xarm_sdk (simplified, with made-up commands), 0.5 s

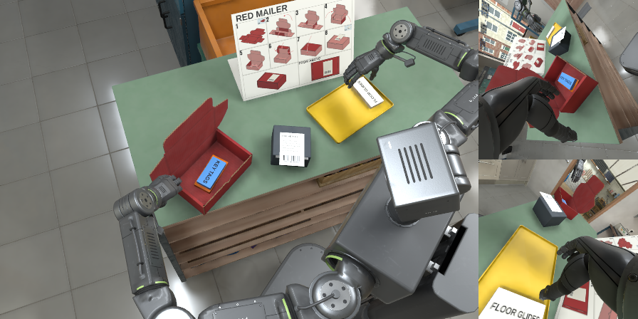R 313 -508 123, 1 0 -100, 55 84 1, 71, tips 13 -2 105, 17 81 106, 3 81 105, -11 81 102, -23 81 89. L 549 187 160, 26 -2 -97, 16 99 2, 72, tips 13 3 104, 18 -81 105, 3 -82 105, -11 -82 102, -23 -82 89. Base. Camera 165 423 1246, 24 -37 -90, -81 -58 2
right.set_servo_cartesian([312.6, -508.0, 123.0, 179.6, 0.5, 146.7])
right.set_gripper_position(744)
right.move_thumb(13.0, -2.2, 104.7)
right.move_index(17.5, 80.8, 105.6)
right.move_middle(3.0, 81.1, 105.1)
right.move_ring(-10.8, 81.2, 102.1)
right.move_little(-23.4, 81.4, 89.2)
left.set_servo_cartesian([549.1, 186.6, 159.9, 178.6, 14.8, 170.6])
left.set_gripper_position(759)
left.move_thumb(12.6, 3.1, 104.2)
left.move_index(17.5, -81.2, 105.2)
left.move_middle(2.8, -81.7, 105.1)
left.move_ring(-10.7, -81.8, 102.5)
left.move_little(-23.3, -82.5, 88.6)
base.move(0.0, 0.0, 0.0)

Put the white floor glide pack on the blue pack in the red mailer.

right.set_servo_cartesian([277.4, -564.6, 56.5, 180.0, -0.1, 155.6])
right.set_gripper_position(746)
right.move_thumb(13.1, -2.1, 104.7)
right.move_index(17.4, 80.3, 105.5)
right.move_middle(3.0, 81.2, 105.1)
right.move_ring(-10.8, 81.1, 102.0)
left.set_servo_cartesian([549.6, 186.1, 159.5, 178.5, 14.8, 170.6])
left.set_gripper_position(755)
left.move_thumb(12.6, 3.0, 104.2)
left.move_index(17.5, -81.4, 105.1)
left.move_middle(2.9, -81.0, 105.0)
left.move_ring(-10.7, -82.0, 102.4)
left.move_little(-23.1, -82.1, 89.0)
base.move(0.0, 0.2, 0.0)
